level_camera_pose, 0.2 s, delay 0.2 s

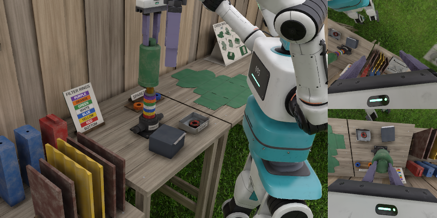R -29 393 1240, -1 100 0, -69 -1 -72, 41. L 30 249 722, 0 100 0, 0 0 -100, 128. Base. Camera 822, 3 49 87, 100 -6 0
R493598560499600500431499428041 L508562430500600500500500400128 B500500500

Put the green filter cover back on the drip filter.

R495615564500600500475500403031
